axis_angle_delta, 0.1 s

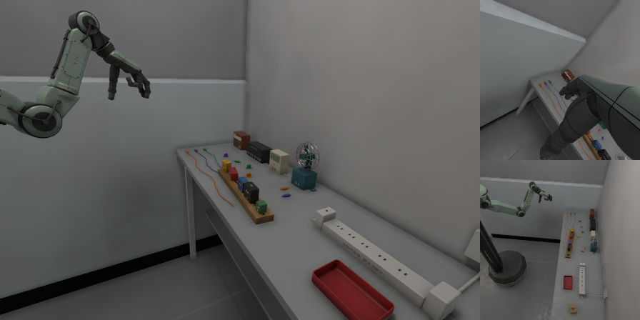R 708 99 1193, 0 0 -100, 100 0 0, 115, tips 19 -13 147, 30 125 149, 8 126 150, -13 48 80. Base. Camera 243 -848 1287, 74 57 -36, 62 -78 3

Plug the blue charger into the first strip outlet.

position: 0.2 -0.2 0.0; rotation: 0.71 0.70 -0.07 0.2; thumb: 0.0 0.0 0.0; index: 0.0 0.0 0.0; ring: 0.0 0.1 0.0
base: 2.8 -0.1 -3.4
